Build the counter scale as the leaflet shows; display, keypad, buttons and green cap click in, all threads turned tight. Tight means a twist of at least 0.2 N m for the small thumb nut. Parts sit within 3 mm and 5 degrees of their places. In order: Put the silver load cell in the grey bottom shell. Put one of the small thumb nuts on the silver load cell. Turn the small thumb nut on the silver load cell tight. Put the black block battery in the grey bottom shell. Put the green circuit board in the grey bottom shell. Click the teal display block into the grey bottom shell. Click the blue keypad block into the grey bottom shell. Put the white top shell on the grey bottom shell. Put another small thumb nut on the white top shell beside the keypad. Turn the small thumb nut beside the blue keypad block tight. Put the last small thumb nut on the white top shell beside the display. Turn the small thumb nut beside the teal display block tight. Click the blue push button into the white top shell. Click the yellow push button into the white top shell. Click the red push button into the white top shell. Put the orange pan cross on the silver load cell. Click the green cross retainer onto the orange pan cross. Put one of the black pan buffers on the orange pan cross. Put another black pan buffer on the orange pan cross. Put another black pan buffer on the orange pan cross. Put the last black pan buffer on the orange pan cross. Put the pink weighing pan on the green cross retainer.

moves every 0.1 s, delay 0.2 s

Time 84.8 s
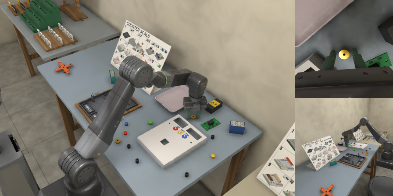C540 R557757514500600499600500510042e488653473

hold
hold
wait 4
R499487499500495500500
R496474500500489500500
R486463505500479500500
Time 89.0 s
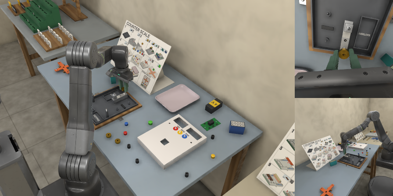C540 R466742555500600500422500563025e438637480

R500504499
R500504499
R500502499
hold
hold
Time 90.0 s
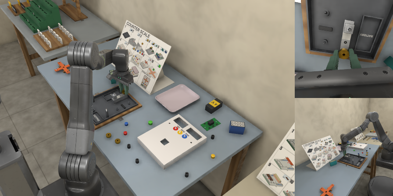C540 R466748556500600500424500564025e439639482

R500499498500558500500
R500499498500558500500
R500499499500558500500
R500499499500558500500
R499499499500558500500
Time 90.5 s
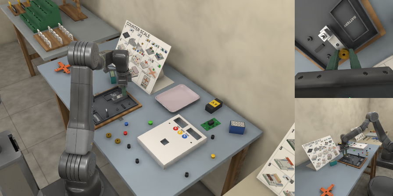C540 R466748555500600500508500600025e439639482

R499499499500558500500
R499499499500558500500
R500499499500559500500
R500499499500559500500
R500499499500558500500
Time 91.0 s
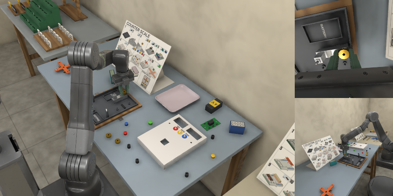C540 R466748555500600500591500541025e439639482

R500499499500558500500
R500499499500558500500
R500499499500558500500
R500499499500558500500
R500499499500558500500
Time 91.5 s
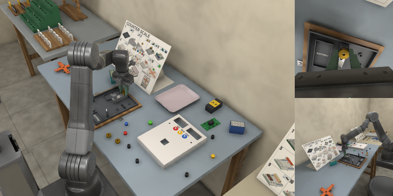C540 R466748555500600500579500439025e439639482

R500499499500559500500
R500499499500559500500
R500499499500558500500
R500499499499558500500
R500499499499558500500
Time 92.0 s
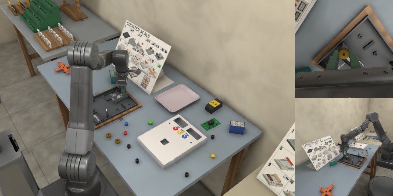C540 R466748555500600500484500401025e439639482

R500499499500558500500
R500499499500558500500
R500499498500555500510
R500499498500535500509
R500499498500513500500
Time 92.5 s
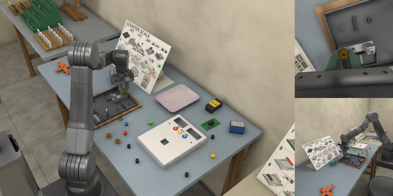C540 R466748556500600500406500466025e439639482

hold
R499499499500496500500
R499499499500476500500
R500499499500455500500
R500499499500445500500
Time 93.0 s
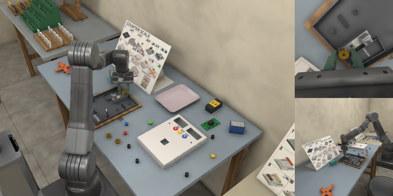C540 R466748555500600500400500494034e439639482

R500499499501443500500
R499499499501443500500
R500499498500443500500
R500499498500442500500
R500500499500442500500
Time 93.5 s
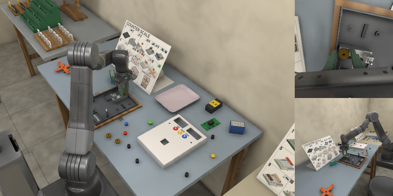C540 R466748555500600500446500416034e439639482

R500499499500443500500
R500499499500443500500
R500499498500442500500
R500499498500442500500
R500499499500443500500
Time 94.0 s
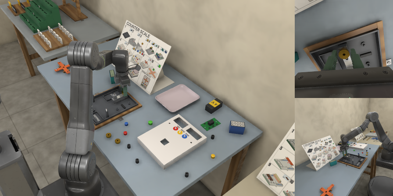C540 R466748555500600500547500412034e439639482

R500499499500443500500
R500499499500442500500
R500499499500442500500
R500499499500443500500
R500499499500443500500
